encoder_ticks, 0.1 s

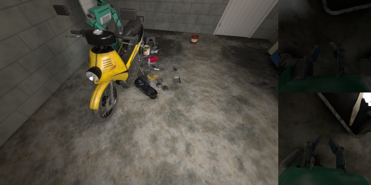R joints 51 -8 11 54 14 15 -61, 338 -125 67, 20 16 -97, 71 -71 3, 28. L joints 40 -8 38 48 34 37 -48, 292 36 67, 26 -3 -96, 22 -97 9, 28. Torso joints 5. Base. Camera 1529 -1684 1423, -28 55 -78, 91 42 -3
2630,1962,2171,2659,2205,2223,1349,28,2502,1953,2477,2595,2437,2465,1507,28,5,0,0,2048

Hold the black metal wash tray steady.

2630,1962,2170,2657,2206,2221,1349,28,2501,1953,2476,2593,2438,2463,1505,28,5,-35,0,2048
